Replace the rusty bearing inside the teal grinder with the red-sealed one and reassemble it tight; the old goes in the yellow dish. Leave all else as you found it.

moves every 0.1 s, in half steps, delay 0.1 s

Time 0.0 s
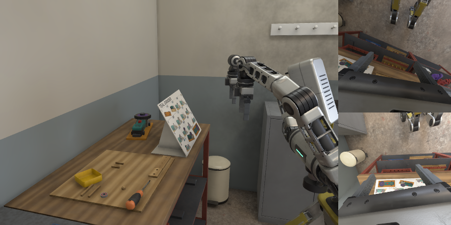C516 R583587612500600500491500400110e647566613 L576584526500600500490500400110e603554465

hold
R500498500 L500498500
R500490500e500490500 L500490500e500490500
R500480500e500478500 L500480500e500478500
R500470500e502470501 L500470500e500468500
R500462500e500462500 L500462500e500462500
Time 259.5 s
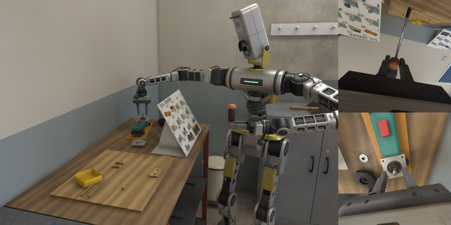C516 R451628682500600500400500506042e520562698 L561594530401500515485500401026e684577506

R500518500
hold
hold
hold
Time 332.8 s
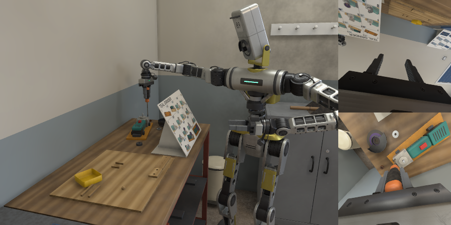C516 R459599689501600500440500420029e528555704 L562594530401500515485501401060e684577506

R498506499498614499500
R500506500498618499500
R500506500500620500500e503502502
R498506499500620500500
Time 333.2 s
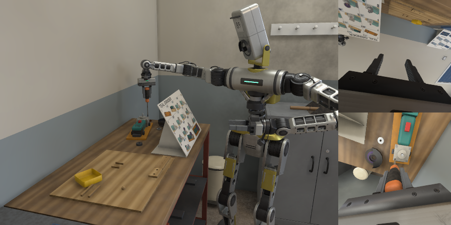C516 R459599689500600499400500493029e528555704 L562594530401500515485500401060e684577506

R498506499498620499500
R500506500498620499500e503502502
R500506500500618500500
R498506499500618500500
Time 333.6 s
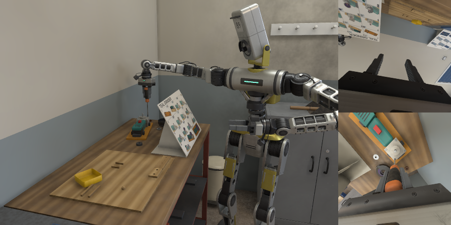C516 R459599689500600499430500572029e528555704 L562594530401500515485500401060e684577506

R498506499500620500500e502504501
R498506499500620500500
R498506499500620500500
R500508500500620500500e502502501
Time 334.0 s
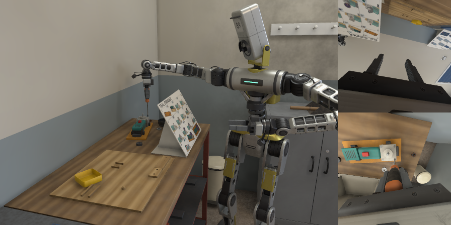C516 R459599689499600500511500599029e529555704 L562594530401500515485500401060e684577506

R500508500499618502500e503502502
R500508500500618500500e502504501
R497508501498620499500
R497508501498620499500
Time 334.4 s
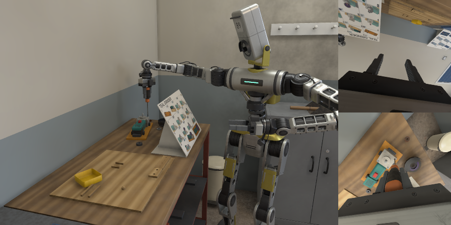C516 R459599689499600501576500565029e529555705 L562594530401500515485500401060e684577506

R498508499500620500500e498500499
R498508499500620500500e500506500
R498508499500620500500e498504499
R500508500500610500500e500498500
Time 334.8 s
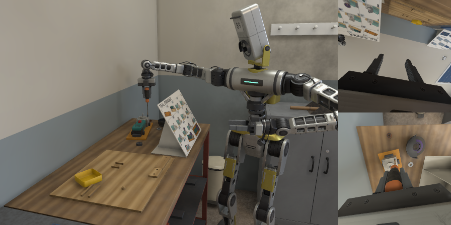C516 R459599689500600501596500471029e528555704 L562594530401500515485500401060e684577506

R500508500500570500500
R499508502498528499500
hold
hold
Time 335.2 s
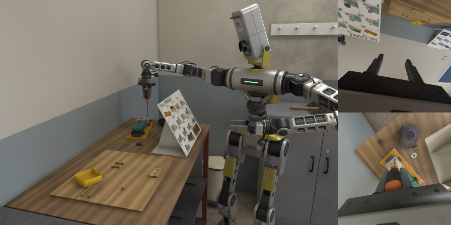C516 R459599689500600501582500443029e528555704 L562594530401500515485500401060e684577506

R498498499
R498488499500492500500
R500488500500452500500
R501494498500408500500e502504501
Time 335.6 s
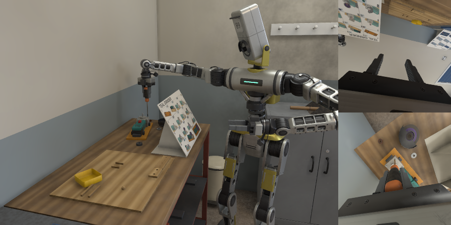C516 R458598689500600501586500449029e528555704 L561594530401500515485501401060e684577506

R500498500500388500500
R498500499500384500500
R500500500500382500500
R500498500499382502500e503502502
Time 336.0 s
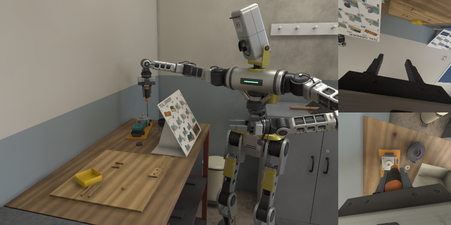C516 R459597689500600501592500539029e528554704 L561594530401500515485500401060e684577506

R500498500499384502500
R500500500500384500500e502506501
R500500500500382500500
R498500499500382500500
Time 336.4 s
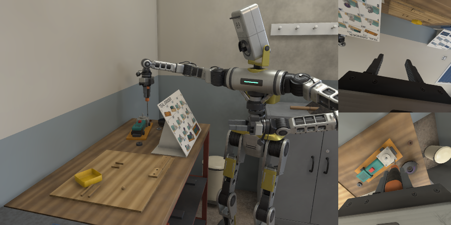C516 R459597689499600500529501596029e528555704 L561594530401500515485500401060e684577506

R500500500500382500500e500502500
R501498498500382500500
R501500498500382500500
R500500500500382500500e498502499
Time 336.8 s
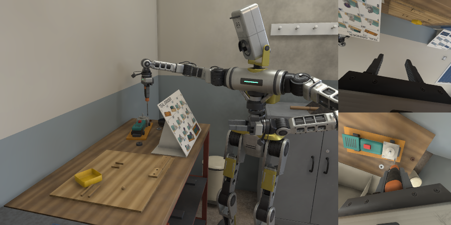C516 R459597688500600499445500583029e528554704 L561594530401500515485500401060e684577506

R500500500500384500500
R500500500498384499500
R500498500498382499500e497504498
R500498500500382500500
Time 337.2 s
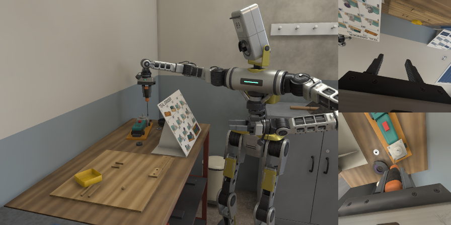C516 R459597688501600498401501511029e528555704 L561594530401500515485500401060e684577506

R502500501500382500500
R502500501500382500500
R500500500500384500500e498502499
R500502500500392500500
